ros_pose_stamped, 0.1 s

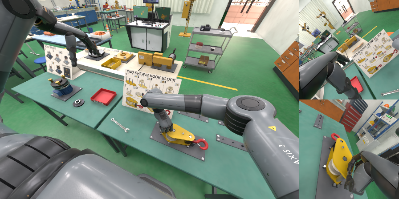R 427 63 871, 0 0 -100, -59 -80 0, 2, tips 17 32 108, 25 58 109, 6 44 75, -13 40 66. L 404 452 1246, 0 0 -100, -100 0 0, 96, tips 17 13 122, 29 -106 123, 6 -107 125, -18 -107 121. Base. Camera 123 32 1436, 63 27 -73, 40 -92 0
right_pose: {position: {x: 0.4267, y: 0.0628, z: 0.8705}, orientation: {x: 0.950, y: -0.313, z: 0.000, w: 0.000}}
right_gripper: {position: 0.0021}
right_thumb: {thumb_x: 0.0170, thumb_y: 0.0321, thumb_z: 0.1079}
right_index: {index_x: 0.0249, index_y: 0.0580, index_z: 0.1089}
right_middle: {middle_x: 0.0056, middle_y: 0.0435, middle_z: 0.0747}
right_ring: {ring_x: -0.0131, ring_y: 0.0401, ring_z: 0.0662}
left_pose: {position: {x: 0.4045, y: 0.4518, z: 1.2463}, orientation: {x: 0.707, y: -0.707, z: 0.000, w: 0.000}}
left_gripper: {position: 0.0960}
left_thumb: {thumb_x: 0.0169, thumb_y: 0.0127, thumb_z: 0.1219}
left_index: {index_x: 0.0291, index_y: -0.1060, index_z: 0.1235}
left_middle: {middle_x: 0.0056, middle_y: -0.1069, middle_z: 0.1246}
left_ring: {ring_x: -0.0180, ring_y: -0.1070, ring_z: 0.1210}
base: {forward: 0.0000, left: 0.0000, turn_left: 0.000}

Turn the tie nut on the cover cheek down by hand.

right_pose: {position: {x: 0.4273, y: 0.0643, z: 0.8694}, orientation: {x: 0.860, y: -0.511, z: 0.000, w: 0.000}}
right_gripper: {position: 0.0002}
right_thumb: {thumb_x: 0.0180, thumb_y: 0.0361, thumb_z: 0.1049}
right_index: {index_x: 0.0249, index_y: 0.0530, index_z: 0.1059}
right_middle: {middle_x: 0.0056, middle_y: 0.0435, middle_z: 0.0717}
right_ring: {ring_x: -0.0131, ring_y: 0.0401, ring_z: 0.0632}
left_pose: {position: {x: 0.4048, y: 0.4513, z: 1.2463}, orientation: {x: 0.707, y: -0.707, z: 0.000, w: 0.000}}
